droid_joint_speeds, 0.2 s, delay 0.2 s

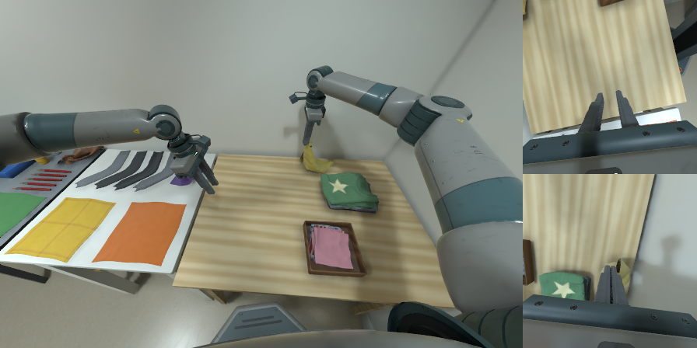R joints 90 32 -89 67 89 -91 -46, 752 -281 190, 0 0 -100, 98 -18 0, 1. L joints 95 41 -99 114 -82 70 -34, 540 118 182, -4 -26 -97, -96 26 -3, 28. Torso joints 735. Base. Camera 137 -9 660, 68 -8 -73, -11 -99 0

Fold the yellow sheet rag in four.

[0.15, -0.11, 0.03, -0.02, 0.08, -0.15, 0.10, 0.98, 0.00, 0.00, 0.00, 0.00, 0.00, 0.00, 0.00, 0.78, 0.002, 0.000, 0.000, 0.00]
